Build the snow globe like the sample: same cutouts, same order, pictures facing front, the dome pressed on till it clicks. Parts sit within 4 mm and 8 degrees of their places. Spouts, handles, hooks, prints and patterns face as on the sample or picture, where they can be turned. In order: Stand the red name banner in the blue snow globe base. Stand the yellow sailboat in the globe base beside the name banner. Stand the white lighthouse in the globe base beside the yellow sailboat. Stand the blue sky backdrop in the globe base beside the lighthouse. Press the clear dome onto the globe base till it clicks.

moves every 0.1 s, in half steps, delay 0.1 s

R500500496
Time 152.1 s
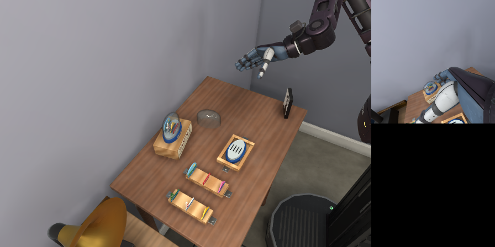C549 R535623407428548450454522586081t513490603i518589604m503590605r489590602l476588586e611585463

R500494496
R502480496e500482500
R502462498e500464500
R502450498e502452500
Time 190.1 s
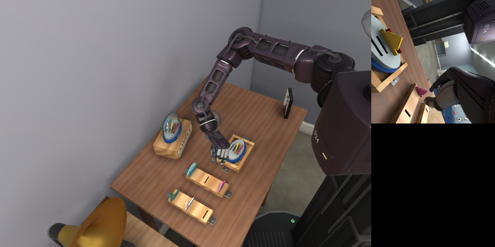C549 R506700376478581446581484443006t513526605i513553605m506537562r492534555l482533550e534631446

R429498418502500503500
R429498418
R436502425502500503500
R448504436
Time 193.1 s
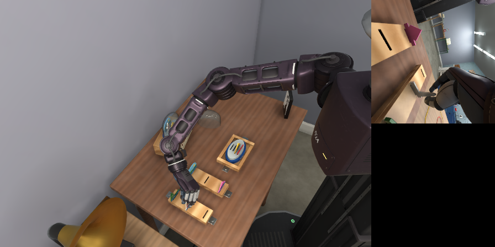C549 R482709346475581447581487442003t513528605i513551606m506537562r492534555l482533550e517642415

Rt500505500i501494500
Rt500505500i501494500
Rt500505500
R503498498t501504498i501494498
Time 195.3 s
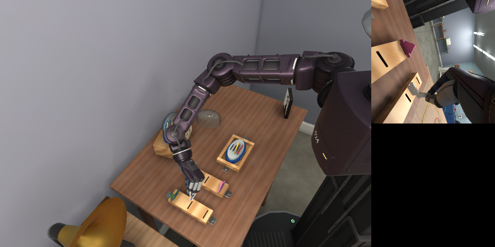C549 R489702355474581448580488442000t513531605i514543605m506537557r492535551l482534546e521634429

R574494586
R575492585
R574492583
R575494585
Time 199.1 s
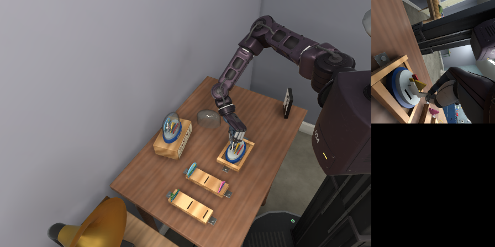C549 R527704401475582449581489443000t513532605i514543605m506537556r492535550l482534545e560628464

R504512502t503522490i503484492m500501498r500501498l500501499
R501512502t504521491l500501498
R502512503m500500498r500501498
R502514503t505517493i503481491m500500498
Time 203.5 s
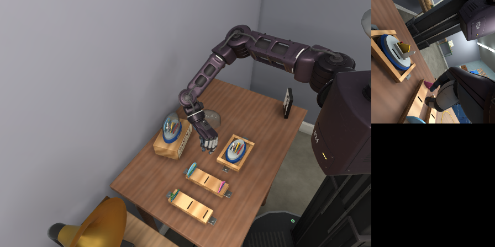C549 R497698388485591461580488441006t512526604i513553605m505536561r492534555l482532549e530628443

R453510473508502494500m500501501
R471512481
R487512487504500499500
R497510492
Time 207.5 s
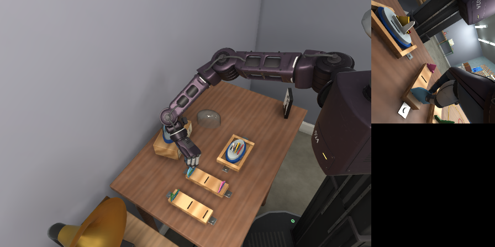C549 R487708381489593465579487440000t513532605i515543606m505537559r492534553l482533547e522635431

R502476499i501493498r500501498
R503474498
R502480496
R502486496
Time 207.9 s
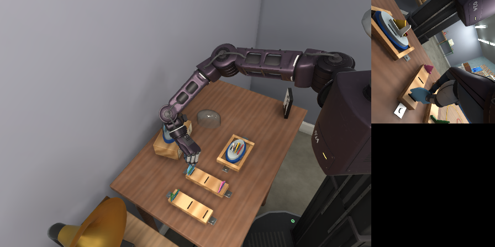C549 R487703381489593465579487440000t512532605i515543606m505537557r492534551l482533546e522631432

hold
hold
R502498499
hold
hold
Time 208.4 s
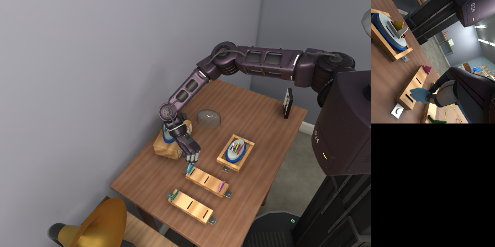C549 R487702381489593465579487440000t512532605i515543606m505537557r492534550l482533546e522631433

R516498506
R533496517500502500500
R558492533
R578490545500504500500
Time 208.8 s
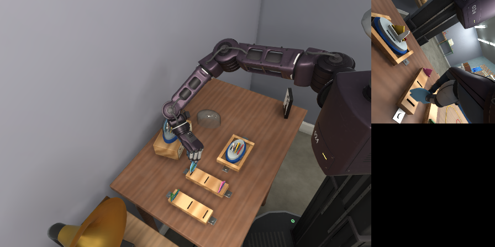C549 R490702384488593465579487440000t512532605i515543606m505537557r492534550l482533546e524630436

R593490554500504500500
R596488554500504500500
R599490555499504498500t502507498i500495498
R596490554499504498500
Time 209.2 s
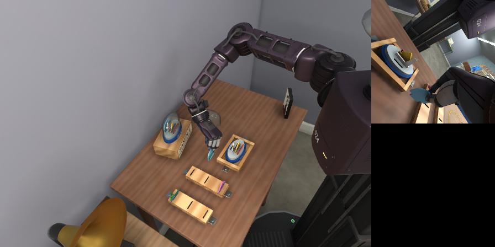C549 R511699396487593466577488437000t513532605i514543606m505537557r492534550l482533546e543625455

R586496546
R570500537500502500500
R550508525
R529512512
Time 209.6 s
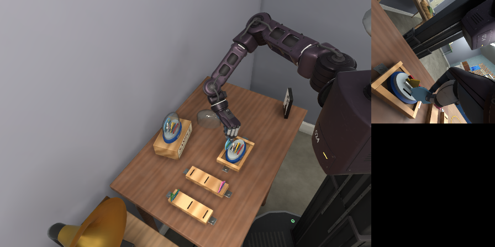C549 R526699405486593465575488435000t513532605i514544606m505537557r492534550l482533546e557624463

R514514503501500497500
R504512499
hold
R501502497
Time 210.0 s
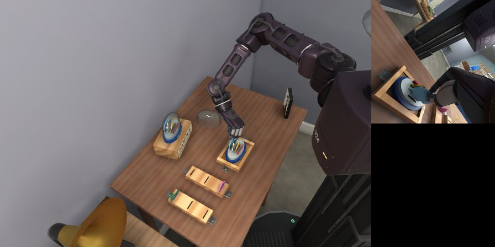C549 R527702405487593466575487435000t513532605i514544606m505537557r492534550l482533546e558625463

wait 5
R499500498
hold
hold
hold
R501500497502496503500
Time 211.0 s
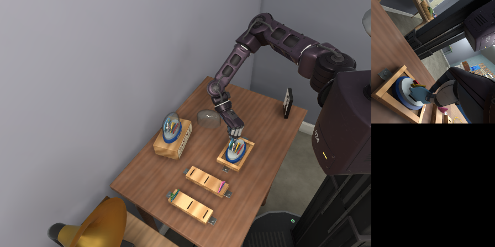C549 R527702405487593466575487435000t513532605i514544606m505537557r492534550l482533546e558625463

R499500498502492503500
R499500498503490505500
R499500498502492503500
R501500497502494503500
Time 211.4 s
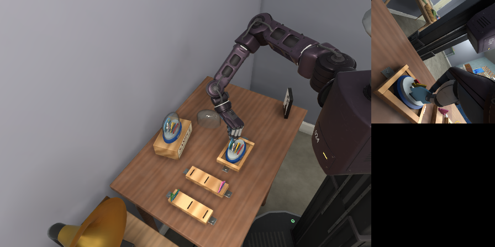C549 R527702405486593466579490439000t513532605i514544606m505537557r492534550l482533546e557625463

R501500497
hold
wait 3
R502502496
R502504496
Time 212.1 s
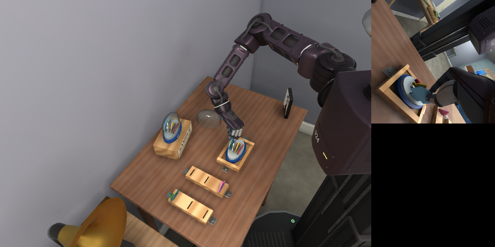C549 R527702405486593467580491441000t513532605i514544606m505537557r492534550l482533546e556625462

R502506499
R500506500
R501504497
hold
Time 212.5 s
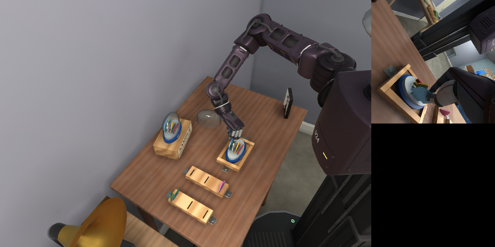C549 R527703405486593467580491441000t513532605i514544606m505537557r492534550l482533546e556625462

hold
hold
R499506498t502511496i502489496
R499510498t502518493i503483493m500500499r499501499l500501499
R499512498t503520491i504480491m500500498r499501498
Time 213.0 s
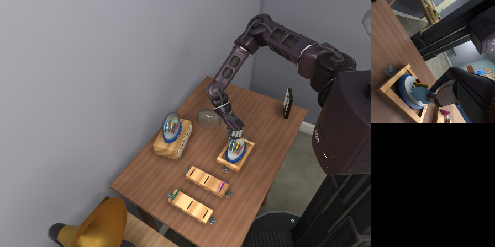C549 R527704405486593467580491441000t513533604i514544606m505537557r492534550l482533546e556626462

R500514500i504479490m500500498l500501498
R500516500t504517493i504478490m500500498r500501498
R500518500i504479490m500501498r500501498l500501498
R498518501
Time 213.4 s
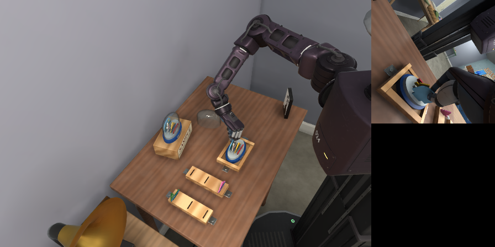C549 R527705405486593466580491441000t510536603i514545606m505537554r491536548l482535544e555626462

R497518499
R497516499
Rt507516493m500500499
hold
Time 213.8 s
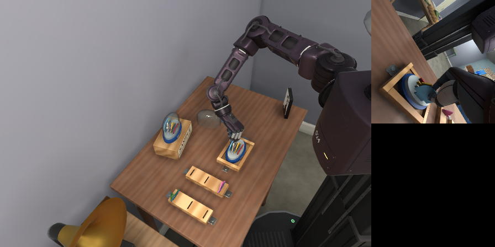C549 R527707405486593466580491441000t510536603i514545606m505538553r491536547l481535543e555627462

hold
R498512501t508519492i505475488
R498516501t508519491i505475487
R497518502
R498520504
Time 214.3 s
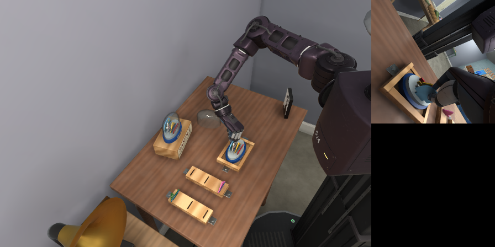C549 R527707405486593466580491441000t510536603i514545606m505538552r491536547l481535543e555627461

R498522504
R497522502
hold
hold
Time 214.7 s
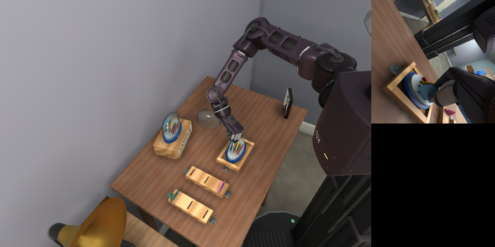C549 R527709406486593466580491441000t510537603i514545606m505538552r491536547l481535543e554628461

R498512501
hold
Rt509518492
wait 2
R498514501t509520490i506472485
R497518502t509521490i506471485
R497520502
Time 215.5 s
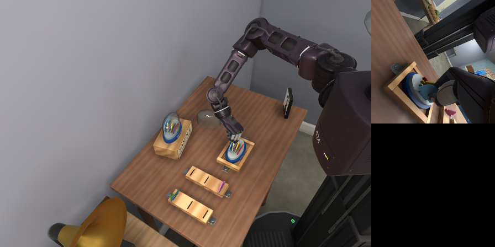C549 R527709406486593466580491441000t511536603i514545606m505538552r491536547l481535543e554628461

R497520502
R497520502t505523488i506471484
R496522501
hold
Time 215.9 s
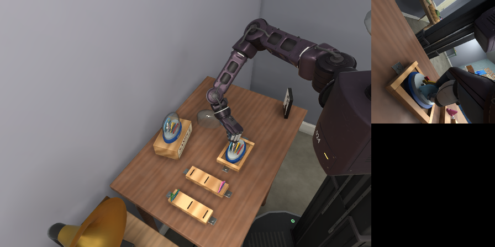C549 R527711406486593466580491441000t511536603i514545606m505538552r491536547l481535543e553629460

hold
hold
R497510499
R497506499t504518492i504477489
R498504501t501506498i501492498
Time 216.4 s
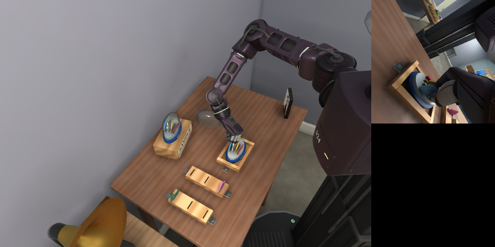C549 R527711406486593466580491441000t510536603i514545606m505538552r491536547l481535543e553629461

R498502501t500499500i500501500
R500500500t500497500i499503500
Rt501495500i500504500
Ri500504500
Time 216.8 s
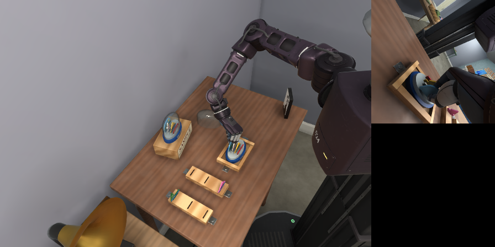C549 R527711406486593467580491441000t510533603i513547606m505538552r491536547l481535543e553629461

Rt500498500i499504500
Rt500501500i500504499
Ri500505498
Ri500505498
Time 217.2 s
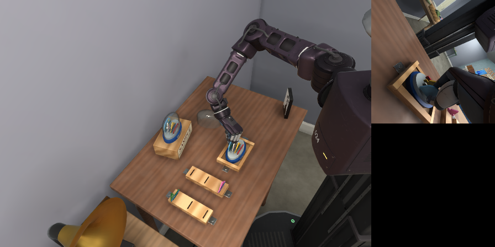C549 R527711407486593467580491441000t510531603i513548607m505538552r491536547l481535543e553629461

R501500497i499505499
R501486497
R501468497t500493500i499507500m500500501r500499501l500499501
R500446500500504500500t501480501i499518500m500498503r500500503l501498504
